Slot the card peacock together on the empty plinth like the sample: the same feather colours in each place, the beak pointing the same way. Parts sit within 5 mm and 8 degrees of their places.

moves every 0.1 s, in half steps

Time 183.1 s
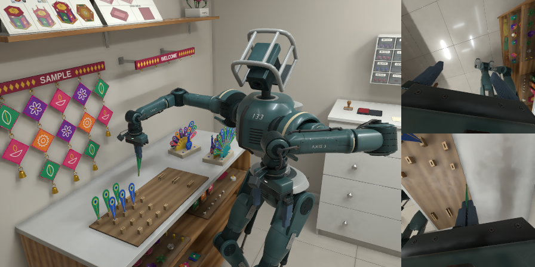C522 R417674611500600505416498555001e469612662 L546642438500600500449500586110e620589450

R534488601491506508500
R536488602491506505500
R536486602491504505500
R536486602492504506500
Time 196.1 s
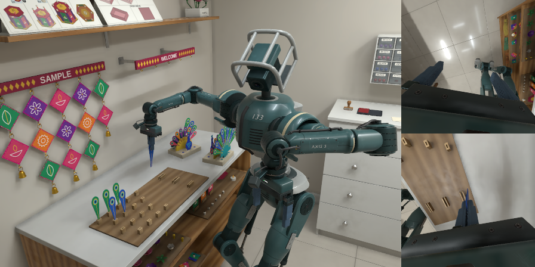C522 R429672630494600494418498558001e491616682 L546642438499600500449500586110e620589450

R520482612495506504500e584518541
R519482613495506504500e580522533
R520482612495506504500e574524525
R523482612495506504500
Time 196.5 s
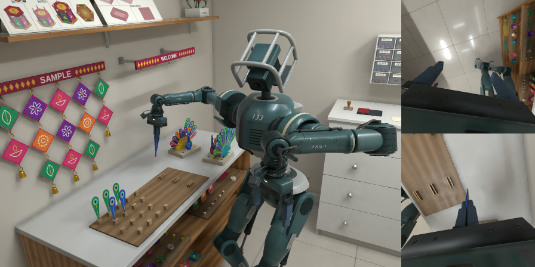C522 R434668653490599490421498561001e508620689 L546642438499600500449500586110e620589450

R526484610497506503500
R528484611497504503500
R532486610497504503500e555514507
R535486611497504503500e548512505
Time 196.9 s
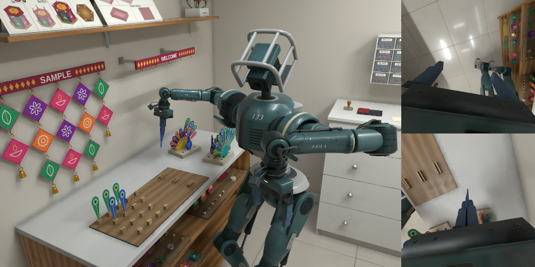C522 R440665677488598487423499564001e521622692 L546642438499600500449500586110e620589450

R536488609497504503500e541510503
R541490606497504503500e540506502
R545490607497504503500e534504501
R548492605e528500500
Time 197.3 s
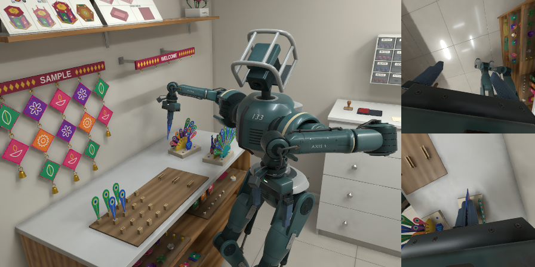C522 R448663699485598485425499566001e529624692 L546642438499600500449500586110e620589450

R551494602498502501500e523500500
R553496601e516494500
R557498600498502501500e514494499
R555500591
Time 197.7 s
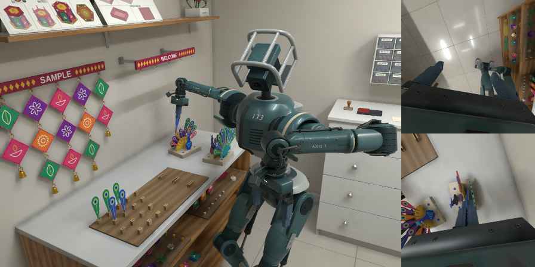C522 R460662721484597483426499567001e532623693 L546642438499600500449500586110e620589450

R548502576501502502500
R530514547
R512524521
R501520504
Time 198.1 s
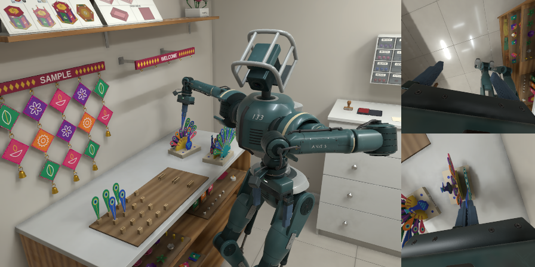C522 R467664732483597484426499568001e533622693 L546642438499600500449500586110e620589450

hold
R500500500
hold
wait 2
R499500498
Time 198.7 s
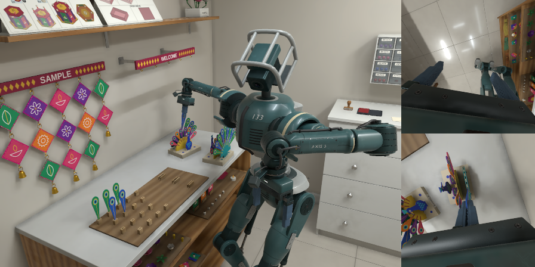C522 R467665732483597484426498568001e533623693 L546642438500600500449500586110e620589450

R497502497502502499500
R496504498
R497508500
R499512498
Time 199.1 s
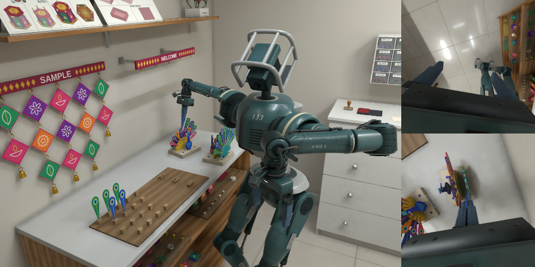C522 R466667732484598485427498568001e533623693 L546642438500600500449500586110e620589450

R497512497
R497510497
R497510497
R497512497
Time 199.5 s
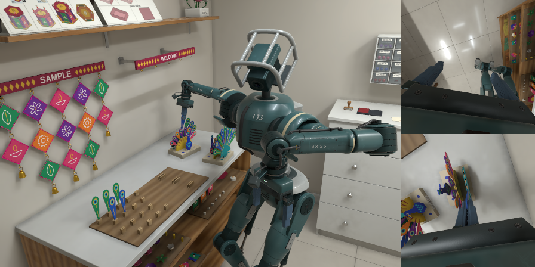C522 R466669731484598485427498568001e533624693 L546642438500600500449500586110e620589450

R499512498
R497512500
R496512498
R497510497
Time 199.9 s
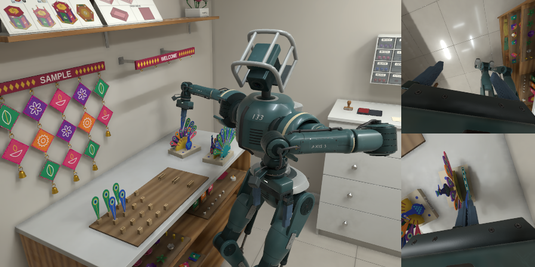C522 R465672731484598485427498568001e533624692 L546642438499600500449500586110e620589450

R499508498
R500504500500500500523
hold
hold
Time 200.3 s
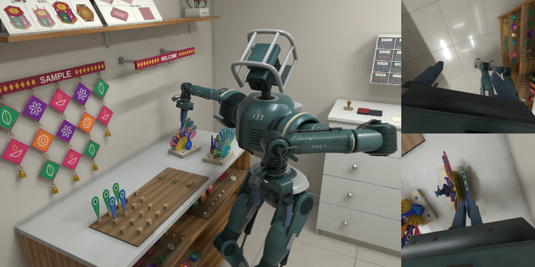C522 R465672731484598485427498568015e533625692 L546642438499600500449500586110e620589450

hold
hold
hold
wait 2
R503478500e500498500
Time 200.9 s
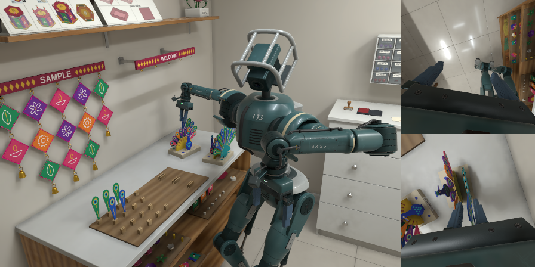C522 R465672731484598485427498568024e533625692 L546642438499600500449500586110e620589450

R500454497e497488503
R484446474498498501500e494490502
R466452448497496500500
R453468422497494500500
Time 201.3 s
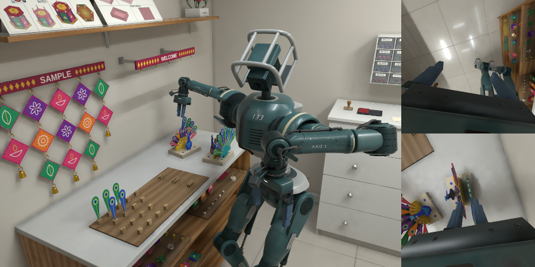C522 R460661723484597484426499567024e532623693 L546642438500600500449500586110e620589450

R452486408497494503500
R456498400497494503500e499514498
R457504396497492503500e493518498
R456510394495492504500
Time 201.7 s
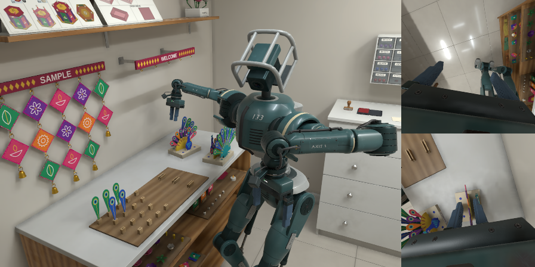C522 R451661702483597481422499563024e531625692 L546642438500600500449500586110e620589450

R459512394494492502500
R462516395494494502500
R463516396496494501500e476504499
R464518398497492503500e470504498
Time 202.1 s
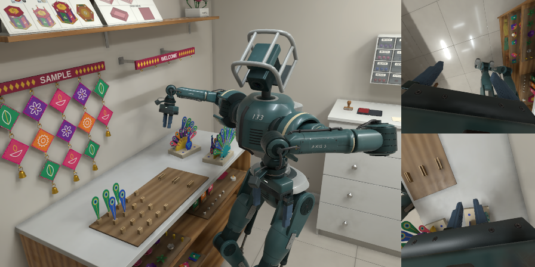C522 R443664680483596478420499559024e528626692 L546642438500600500449500586110e620589450

R465518395495492504500e466506496
R465520395495494504500
R463518396495494504500
R466518397496494501500
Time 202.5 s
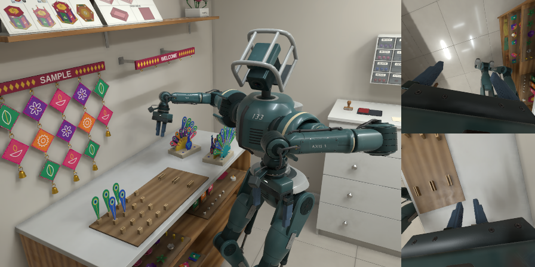C522 R435668658482595474417499555024e520625691 L546642438499600500449500586110e620589450

R465516395496494501500
R463514396497494503500e439486488
R463512396e431488481
R462510398497496503500
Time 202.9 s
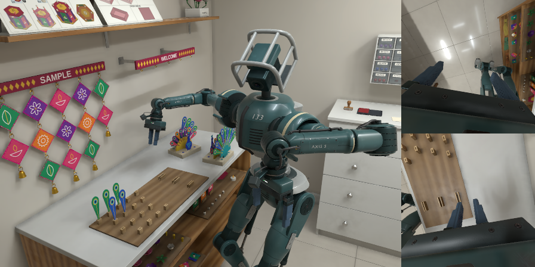C522 R429671639482594472415499553024e506622689 L546642438500600500449500586110e620589450

R460510396
R460512396498496501500
R460510396498496501500
R462506398
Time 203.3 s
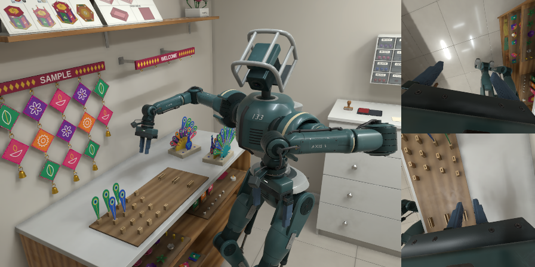C522 R419673614482594471413499550024e489616681 L546642438500600500449500586110e620589450

R462506398498498501500
R462506398498498501500
R459504397
R459504397498498501500
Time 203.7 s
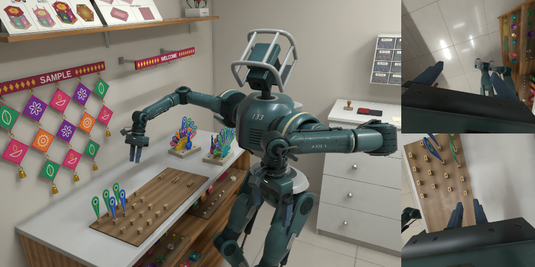C522 R412674596482594470413499549024e473612667 L546642438500600500449500586110e620589450

R459502397e438484416
R460502399e443484410
R457500399498500501500e449488405
R459502404
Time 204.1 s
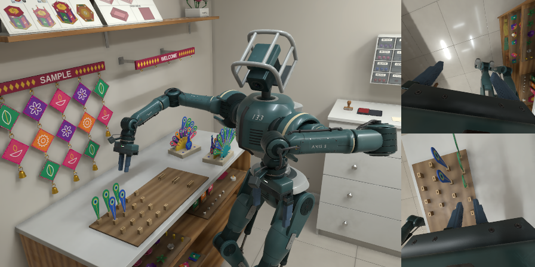C522 R402674571482593469413499549024e461609648 L546642438500600500449500586110e620589450

R464504414
R477514442
R488524469
R495518491
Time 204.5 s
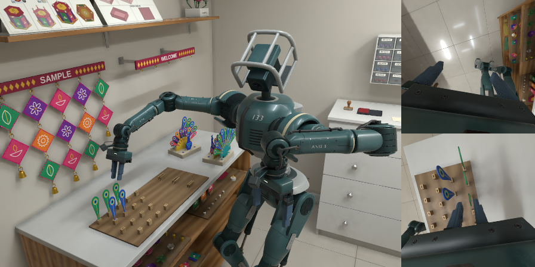C522 R398678560482593469413499549024e456610634 L546642438499600500449500586110e620590450

hold
R498500501
hold
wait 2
R497518503499500498500
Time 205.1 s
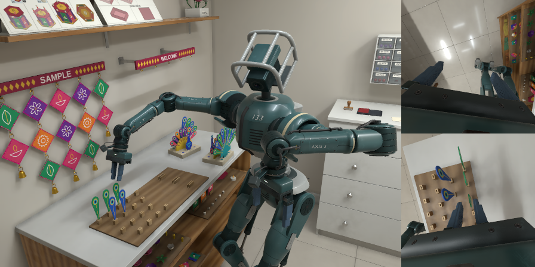C522 R398678560481593469413499549024e456611634 L546642438500600500449500586110e620590450

R494538502
R494546502
R497540500
R500528500
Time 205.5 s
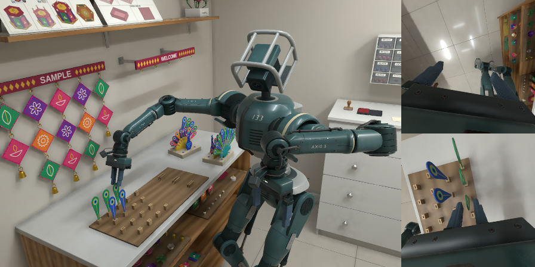C522 R397685561482593468413500549024e455615632 L546642438500600500449500586110e620590450

R500518500
R500510500
R500506500
hold
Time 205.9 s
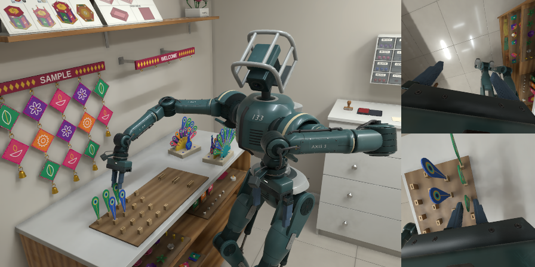C522 R397689561482593468413500549024e455616632 L546642438499600500449500586110e620590450

hold
R500500500500500500476
hold
hold
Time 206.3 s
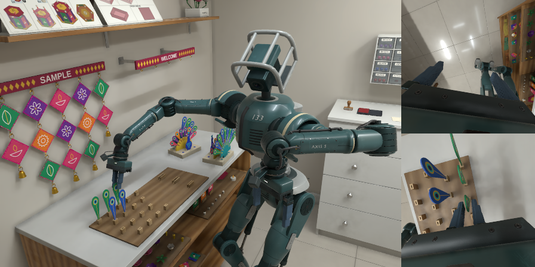C522 R397689561482593468413500549013e455616632 L546642438499600500449500586110e620590450

hold
hold
hold
hold
hold
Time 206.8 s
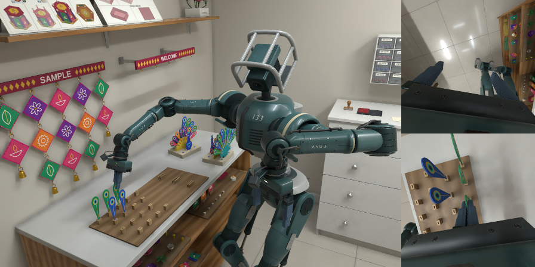C522 R397689560483593468413500548001e455616632 L546642438499600500449500586110e620590450

R498476501
R500450503
R504436515
R513440533500502500500
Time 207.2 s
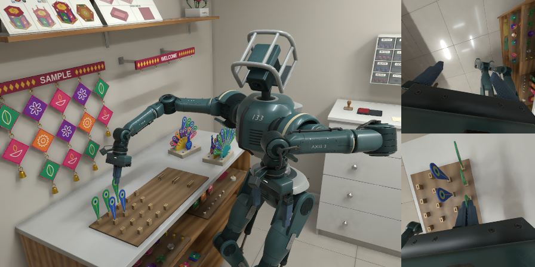C522 R397681562482593468413500549001e456613635 L546642438499600500449500586110e620590450

R524456562
R533470589500504500500
R539480607e546488599
R541482608500504500500
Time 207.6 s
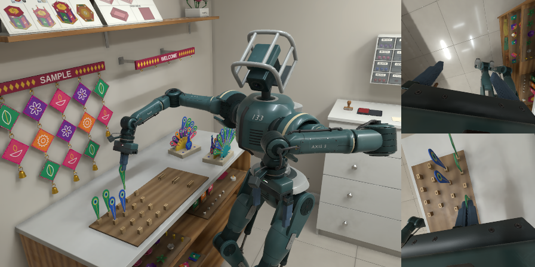C522 R403673578481593469414500551001e463610652 L546642438499600500449500586110e620589450

R539484610502504499500
R539486610502504499500
R538486611500504500500
R538488611500504500500
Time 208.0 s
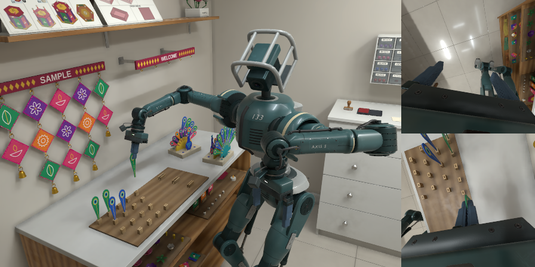C522 R412670602480593469416500554001e477612671 L546642438500600500449500586110e620589450

R536488609503504500500
R536488609503504500500
R536488609500504500500
R536490609500504500500
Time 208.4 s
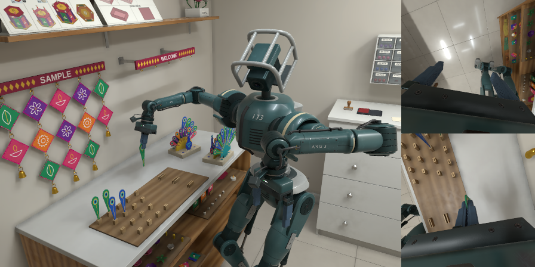C522 R419668625479593470417499556001e494617683 L546642438499600500449500586110e620589450

R536490609500506500500e577532533
R536492612e575532527
R536492612502504499500e573530521
R536492612502506499500e565528514
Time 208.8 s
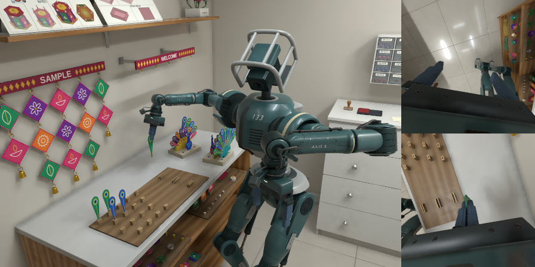C522 R426666645478593471419499558001e510624690 L546642438499600500449500586110e620589450

R536490609
R538492611502504499500
R539490610502504499500
R541490608500506500500e544512503
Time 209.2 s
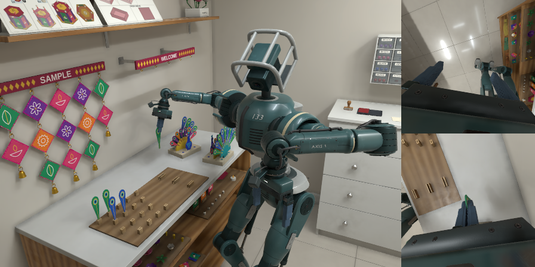C522 R435664671477593472421499561001e522627691 L546642438499600500449500586110e620589450

R543490609501506502500e540512502
R545490607e534506501
R544488606502504499500e526500500
R545490605502506499500e517496502
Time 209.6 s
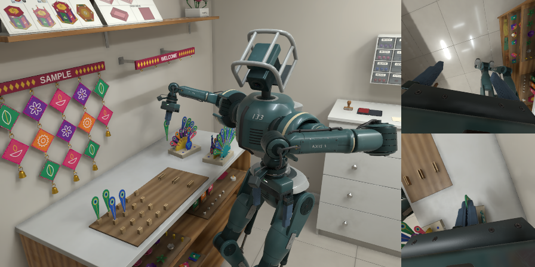C522 R444662694476593473423499564001e529629692 L546642438499600500449500586110e620589450

R548488605500506500500e517490502
R551488605500504500500e511488501
R549488596501504502500e503488503
R543494583503504500500
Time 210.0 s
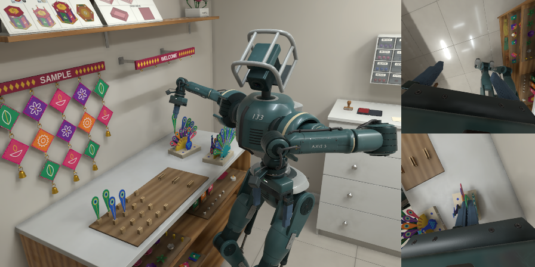C522 R455659716474593473425499567001e531627692 L546642438499600500449500586110e620589450

R530508553
R514522527
R503520510
hold
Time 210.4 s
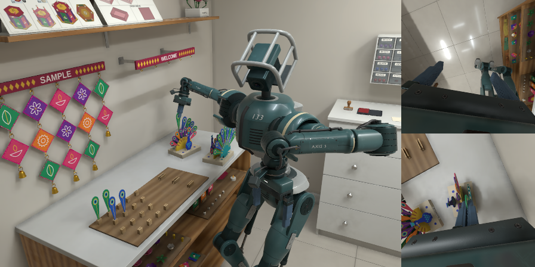C522 R459662723474593474426498567001e532626692 L546642438499600500449500586110e620589450

hold
hold
hold
R500500500
R503502503497500500500
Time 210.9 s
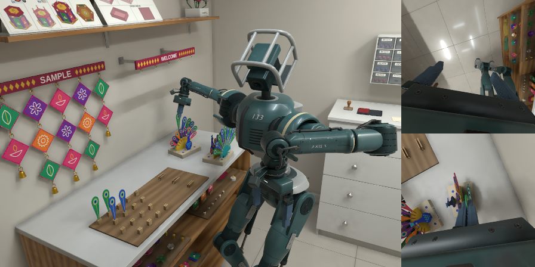C522 R459662723474593474426498567001e532626692 L546642438499600500449500586110e620589450

R503502507496500501500
R505504509494500502500
R503504507494500502500
R502506506496500501500
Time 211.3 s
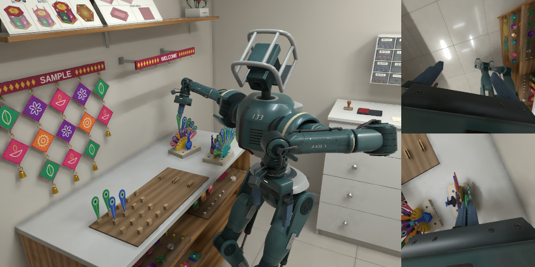C522 R460663725473592471426500568001e531626692 L546642438499600500449500586110e620589450

R500508503
R501510502
R501514502500500500500
R500502500
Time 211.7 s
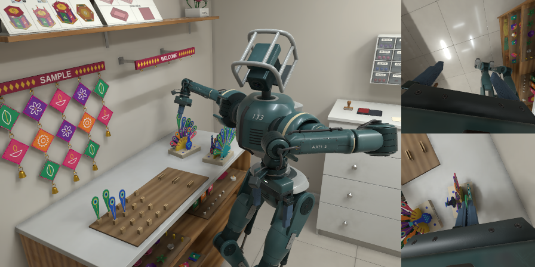C522 R460664725472591469426500567001e530627692 L546642438499600500449500586110e620589450

R503500503
hold
hold
hold
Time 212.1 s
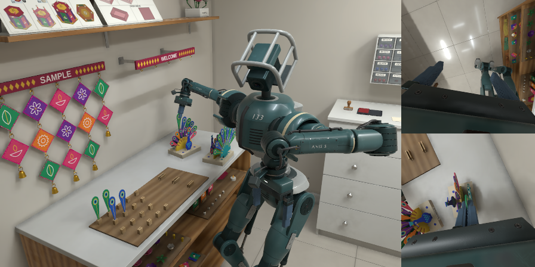C522 R460664725473591470426500567001e530626692 L546642438499600500449500586110e620589450

hold
hold
R501496502
R501492502
hold
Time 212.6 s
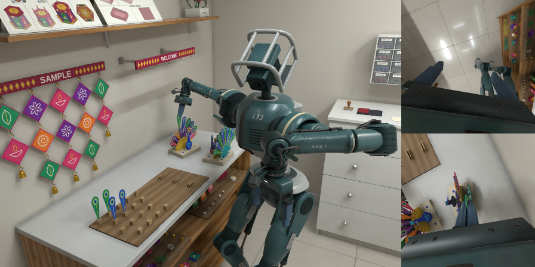C522 R460663725473591470426500567001e530626692 L546642438499600500449500586110e620589450

hold
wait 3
R498502501
R497506500
R497510500502500499500
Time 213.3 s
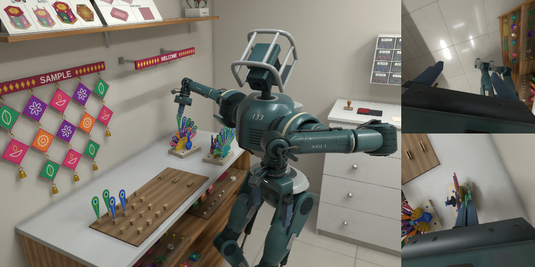C522 R460663725473591470426500567001e530626692 L546642438499600500449500586110e620589450

R499512498
R500512500
R500512500
R500512500
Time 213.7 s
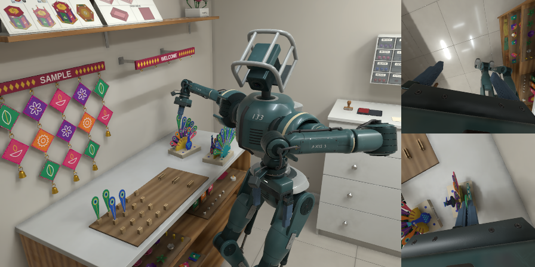C522 R460665725474592471426500567001e530627692 L546642438499600500449500586110e620589450

R499512498
R499512498
R500512500
R500512500
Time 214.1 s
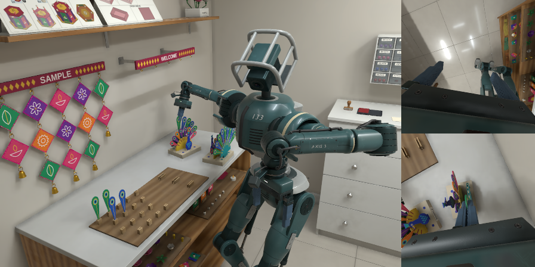C522 R459668725474592471426500567001e530627692 L546642438499600500449500586110e620589450

R500510500
R500510500
R500508500
R501508502500500500523
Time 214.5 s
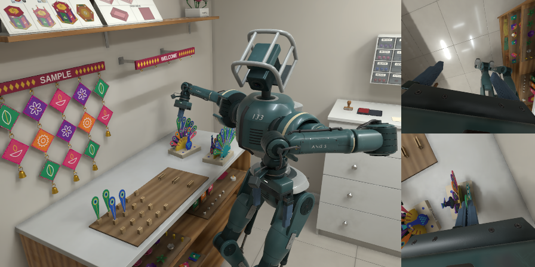C522 R459670725473592470426500567001e530628692 L546642438499600500449500586110e620589450

R501506502
hold
hold
hold
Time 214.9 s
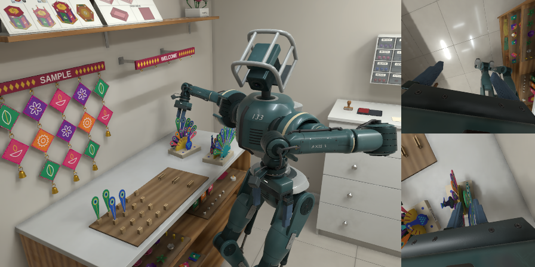C522 R459670725473592470426500567024e531628692 L546642438499600500449500586110e620589450

R500500500
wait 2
R497476497
R491456489
R472454466e491492502
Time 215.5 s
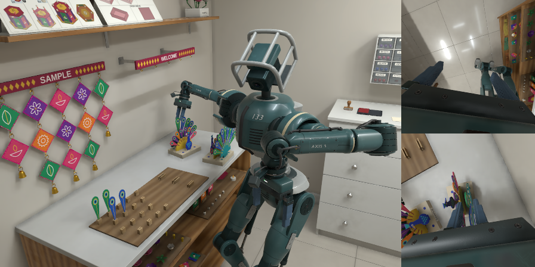C522 R459666724473592470426500567024e531626692 L546642438499600500449500586110e620589450

R452468441e487502500
R439482421502498499500e484502500
R436492408503498497500e483506498
R441496401503498497500
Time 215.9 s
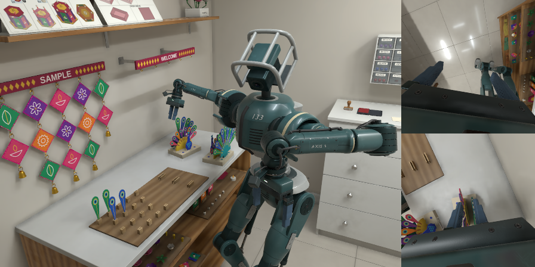C522 R447661709475592472425500567024e528627692 L546642438500600500449500586110e620589450

R446500400503498497500
R452502398503496497500
R455504395503496497500e470496498
R459508394503496497500e466498496
